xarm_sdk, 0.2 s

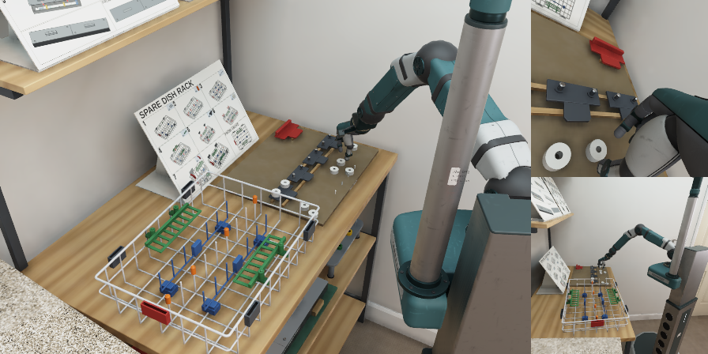R 693 261 55, 0 0 -100, 93 36 0, 20, tips 15 22 124, 15 72 125, 7 43 74. Base. Camera -762 406 998, 81 6 -58, 7 -100 0
arm.set_servo_cartesian([693.0, 260.9, 54.7, 180.0, 0.0, 111.2])
arm.set_gripper_position(177)
arm.move_thumb(15.1, 22.4, 123.8)
arm.move_index(15.1, 71.6, 125.4)
arm.move_middle(6.6, 43.3, 74.0)
base.move(0.0, 0.0, 0.0)

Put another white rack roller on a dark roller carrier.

arm.set_servo_cartesian([691.6, 267.0, 38.5, 180.0, 0.0, 111.7])
arm.set_gripper_position(176)
arm.move_thumb(15.2, 22.2, 123.9)
arm.move_index(15.1, 70.7, 125.3)
arm.move_middle(6.6, 43.3, 73.7)
base.move(0.1, 0.0, 0.0)
